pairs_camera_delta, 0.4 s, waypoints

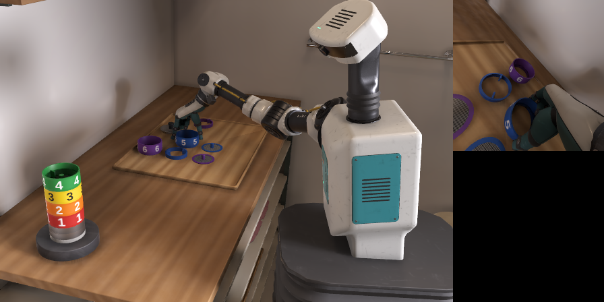R -146 -54 1788, -4 91 42, -100 -2 -5, 59, tips 15 -5 124, 15 95 127, 7 43 71, -10 40 63, -21 39 57. Base. Camera 1543, 4 -91 -42

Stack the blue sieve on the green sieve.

position x=+0 y=-6 z=-3 rotation rx=+0.0 ry=+0.0 rz=-0.1 grip=-15 thumb thumb_x=+1 thumb_y=+18 thumb_z=+2 index index_x=+0 index_y=-9 index_z=+1 middle middle_x=+0 middle_y=+0 middle_z=-4 ring ring_x=+0 ring_y=+0 ring_z=-2 little little_x=+0 little_y=+1 little_z=-3 | base forward=+0 left=+0 turn_left=+0.0
